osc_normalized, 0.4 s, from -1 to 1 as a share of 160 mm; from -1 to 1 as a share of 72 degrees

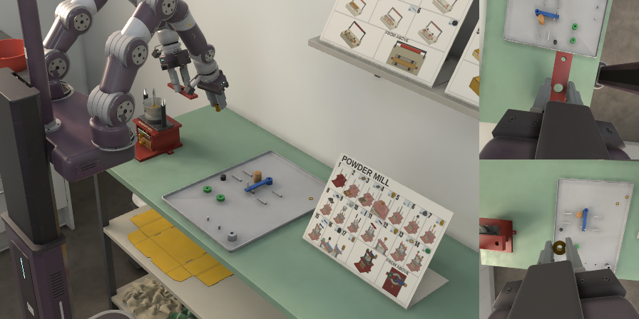R 506 -94 1159, 34 9 -94, 26 -97 0, 26. L 498 100 1147, 0 -41 -91, -100 0 1, 32. Base. Camera -814 -1832 2276, 54 66 -52, 78 -63 0

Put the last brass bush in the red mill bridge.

[0.000, 0.009, 0.001, 0.000, 0.000, 0.000, 0.65, 0.000, 0.009, -0.001, 0.000, 0.000, 0.000, 1.00, 0.000, 0.633, -0.003]
